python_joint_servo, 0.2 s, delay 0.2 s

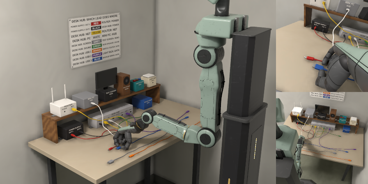R joints -5 -9 110 7 -58 24, 540 100 777, 10 36 -93, 97 -22 2, 9, tips 22 37 127, 24 77 130, 8 53 89, -13 49 80. Torso joints 645. Base. Camera -692 1602 1760, 56 -76 -32, -81 -59 0
arm.servo_j([-0.084, -0.158, 1.921, 0.118, -1.016, 0.413])
arm.gripper.move(0.009)
arm.move_thumb(0.022, 0.037, 0.127)
arm.move_index(0.024, 0.077, 0.130)
arm.move_middle(0.008, 0.053, 0.089)
arm.move_ring(-0.013, 0.049, 0.080)
torso.move(0.645)
base.move(0.000, 0.000, 0.000)

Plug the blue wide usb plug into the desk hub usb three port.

arm.servo_j([-0.090, -0.160, 1.907, 0.114, -1.002, 0.418])
arm.gripper.move(0.004)
arm.move_thumb(0.022, 0.040, 0.128)
arm.move_index(0.023, 0.072, 0.130)
arm.move_ring(-0.013, 0.049, 0.079)
